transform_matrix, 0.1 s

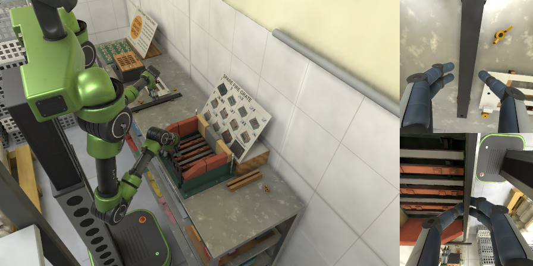R 346 -28 158, 0 22 -97, -99 -14 -3, 0, tips 0 -9 145, 12 8 147, -12 9 146. L 479 558 56, 0 -6 -100, 0 100 -6, 44, tips 0 31 145, 12 -30 146, -12 -30 146. Base. Camera 24 -911 1247, 34 62 -71, 88 -48 1
right matrix: 0.138 -0.990 -0.003 0.346 -0.965 -0.135 0.223 -0.028 -0.222 -0.028 -0.975 0.158; gripper: 0.000; thumb: 0.000 -0.009 0.145; index: 0.012 0.008 0.147; middle: -0.012 0.009 0.146
left matrix: -1.000 0.002 0.005 0.479 0.001 0.998 -0.058 0.558 -0.005 -0.058 -0.998 0.056; gripper: 0.044; thumb: 0.000 0.031 0.145; index: 0.012 -0.030 0.146; middle: -0.012 -0.030 0.146
base: 0.000 0.000 0.000

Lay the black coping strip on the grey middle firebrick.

right matrix: 0.139 -0.990 -0.001 0.346 -0.965 -0.136 0.224 -0.012 -0.222 -0.030 -0.975 0.162; gripper: 0.001; thumb: 0.000 0.009 0.136; index: 0.012 -0.010 0.137; middle: -0.012 -0.009 0.138
left matrix: -1.000 0.002 0.005 0.478 0.001 0.998 -0.058 0.558 -0.005 -0.058 -0.998 0.056; gripper: 0.045
